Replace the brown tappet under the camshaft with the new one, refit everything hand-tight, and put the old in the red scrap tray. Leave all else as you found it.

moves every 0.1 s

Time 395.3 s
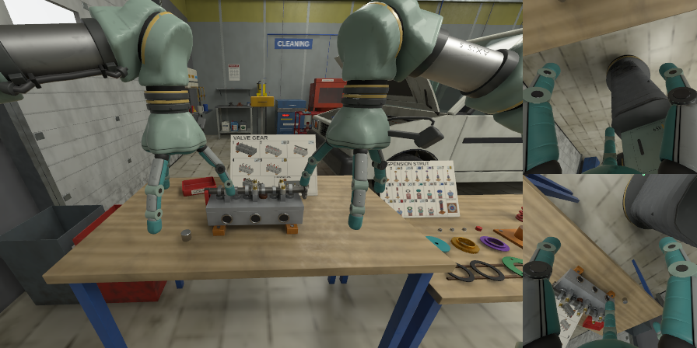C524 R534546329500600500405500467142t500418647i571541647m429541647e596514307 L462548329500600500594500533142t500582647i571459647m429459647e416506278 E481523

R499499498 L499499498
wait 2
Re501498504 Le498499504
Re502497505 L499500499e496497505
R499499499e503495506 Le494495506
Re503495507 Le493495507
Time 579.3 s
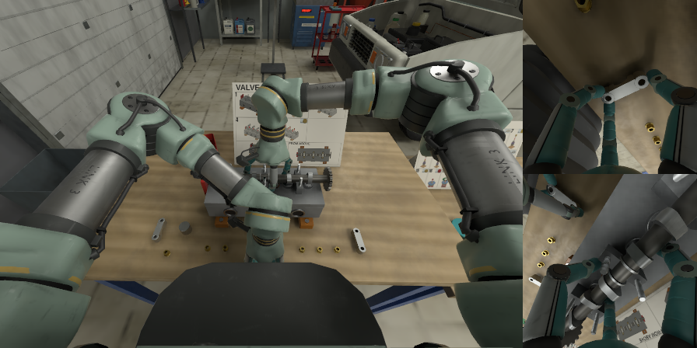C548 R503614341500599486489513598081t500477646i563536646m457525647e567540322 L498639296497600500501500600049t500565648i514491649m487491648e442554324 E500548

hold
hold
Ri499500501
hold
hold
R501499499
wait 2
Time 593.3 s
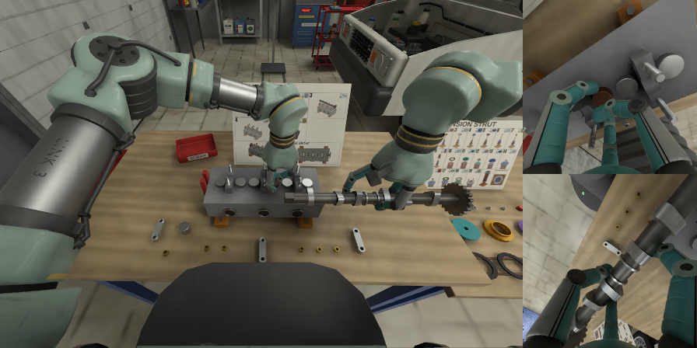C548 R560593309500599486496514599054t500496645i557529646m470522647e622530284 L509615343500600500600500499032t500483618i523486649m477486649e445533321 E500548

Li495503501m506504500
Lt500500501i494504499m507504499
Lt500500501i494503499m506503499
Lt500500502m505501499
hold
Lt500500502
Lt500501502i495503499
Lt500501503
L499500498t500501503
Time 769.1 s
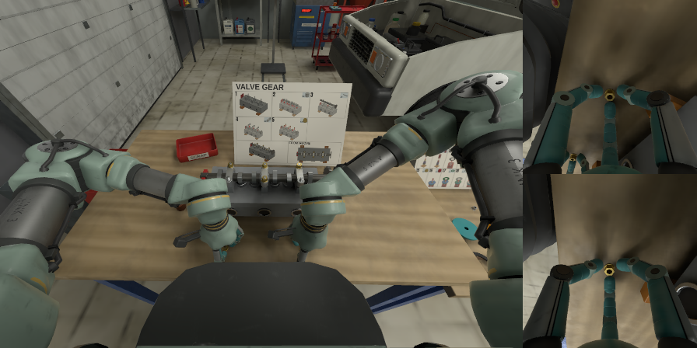C548 R526640303500600500533500594024t500480647i517510646m483510646e582543319 L471640304500600500418500557024t500520647i517490646m483491647e403571314 E500548

hold
Rt500501500 Lt500499500m501500500
Rt500505500i496498500m504498500 Lt500495500i497503500m505502500
R500499499500499500500t500505500 L500499499500499500500
Rt500505500 Lt500495500m505503500
R500499499500500500500t500505500i496498500m504498500 L500499499501500500500t500495500i496502500m505503500
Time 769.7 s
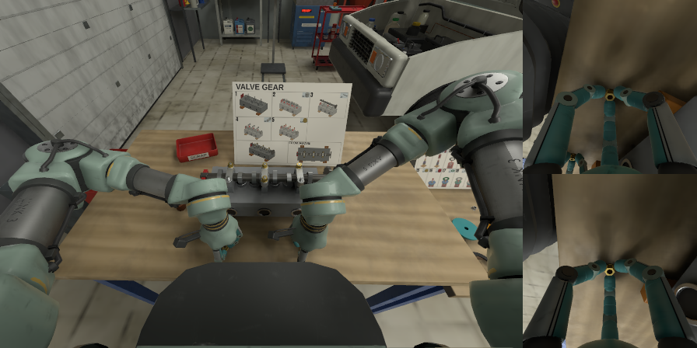C548 R526640303500600500532500595014t500486647i514508646m486508646e582543319 L471640304500600500418500557014t500515647i514492646m488493647e403571314 E500548

Rt500505500i496498500m504498500 Lt500495500i496502500m505503500
R500498499501500500500t500505500i496498500m504498500 L500498499500500500500t500495500m505503500
Rt500501500i499500500m501499500 L500498499t500498499i498501499m503502498
R501496499500500500500t500504498i495497497m505497497 L500496499500500500500t500495497i493504496m508505495
R500490499500501500500t500508495i490494494m510494494 L500490499t500491495i488507493m512507492
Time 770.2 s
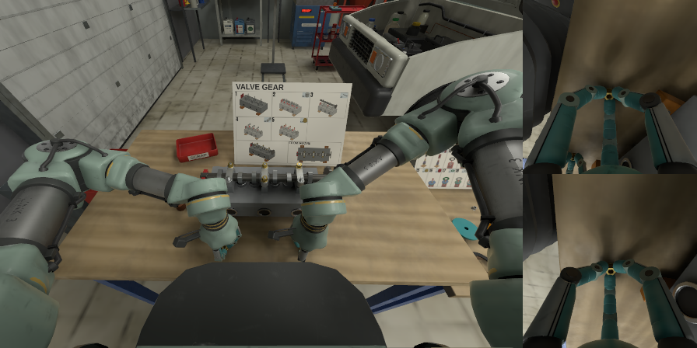C548 R526640303500600500532500595009t500489647i512507647m488507647e582543319 L471640304500600500418500557009t500512647i512493646m490494647e403571314 E500548

R500481500t500510494i488493492m513493492 L500481499t500490495i488507493m512507492
R500469502500497500500m512493493 L500468501500496500500
R500457507500492500500 L501455504500491500500t500491495
R499446518500484500500i489494494 L501443512500481500500
R498440529500478500500 L502436522500472500500
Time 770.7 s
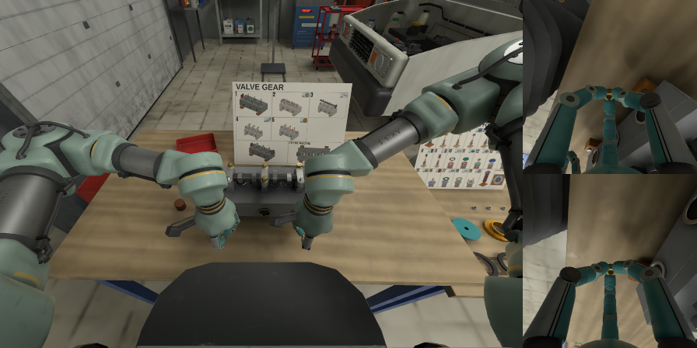C548 R526624307500600500521500598008t500490646i511507646m489507646e585531315 L471623307500600501411500545008t500512646i512494646m491494646e402562314 E500548

R497438540500473500500 L503435534499465500500
R497441546500470500500 L504438543499462500500
R497447550500469500500 L505446551500462500500
R498455551500469500500 L506456554500463500500
R498466545500471500500 L505469550500466500500
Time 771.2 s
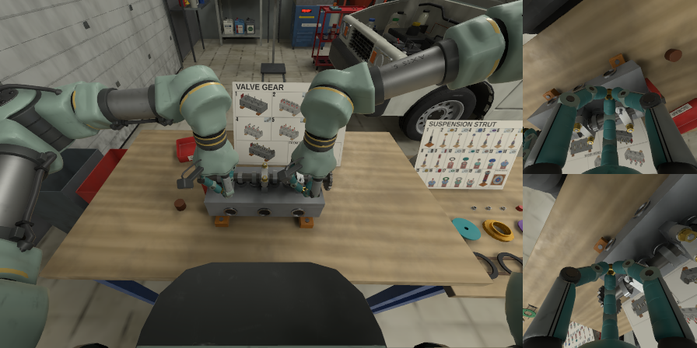C548 R525601328500600500478500598008t500490646i511507646m489507646e586514308 L473599327500600500400500491008t500512646i512494646m491494646e404548315 E500548

R498477537500475500500 L504481542500470500500
R498490524500483500500 L503494528501479500500
R499499513501490500500 L501503515501488500500
R500503504 L500505505
hold
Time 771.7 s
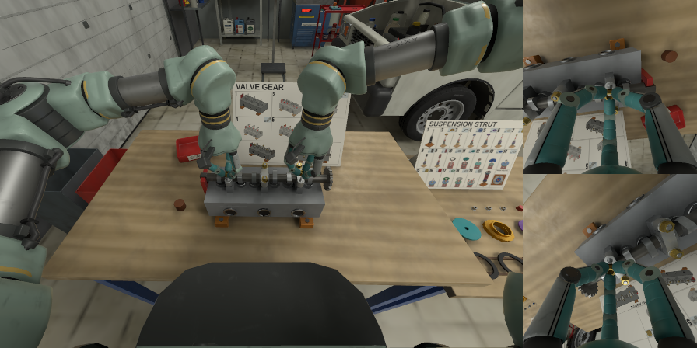C548 R524598336500600500459500591008t500490646i511507646m489507646e584513308 L474598337500600500406500467008t500512646i512494646m491494646e407547316 E500548

hold
hold
R500504498 L500504499
R500509497 L500509500
R500511497 L499511500
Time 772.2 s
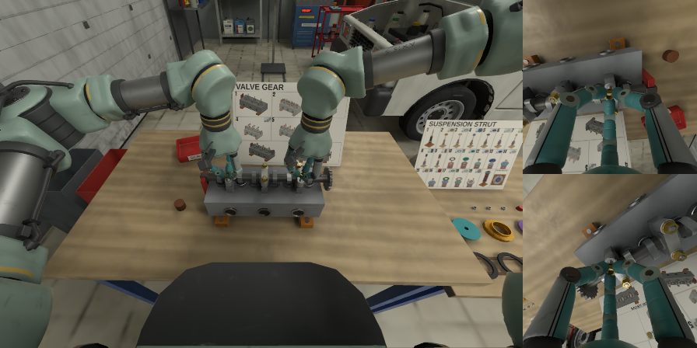C548 R524600336500600501459499591008t500490646i511507646m489507646e584514309 L474600337500600500406500467008t500512646i512494646m491494646e407548317 E500548

R500510497 L499510499
R500506498500501500500 L500506498500501500500
R500502498500503500500 L500502498500503500500
R500499498500507500500 L500499498500507500500
R500499498500513500500 L500499498500513500500
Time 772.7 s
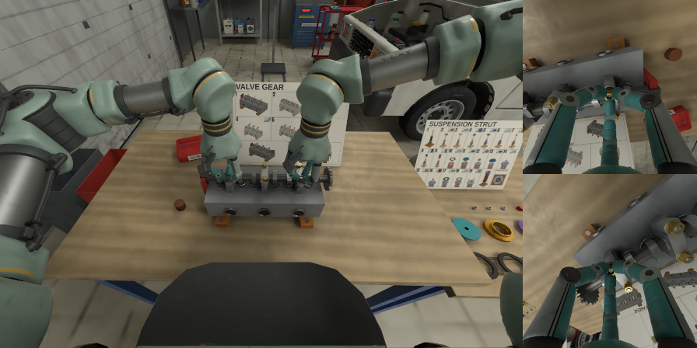C548 R524602336500600500463500593008t500490646i511507646m489507646e584516309 L474602337500600500404500472008t500511646i511493646m490494646e407550316 E500548

R500499498500522500500 L500499498500522500500
R500499499500533500500 L500499498500533500500
R500499499500546500500 L500499499501546500500
R500499499500556500500e497500501 L500499499501556500500
R500499499500562500500 L500499499500561500500
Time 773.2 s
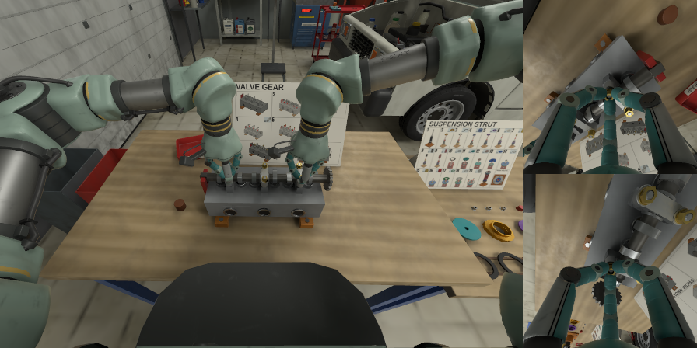C548 R524602336500600500523500597008t500490646i512506646m490507646e584516309 L474602337500600501405500532008t500511646i511493646m490495646e407546316 E500548

R500499499500564500500 L500499498500564501500
R501499499500565500500 L500499498500564501500
R501499498500565500500t500508496m510491493 L499499498500565500500
R501499498500565500500 L499499498500565500500
R501499498500565500500e499501501 L499499499500565500500i491508494m513505494
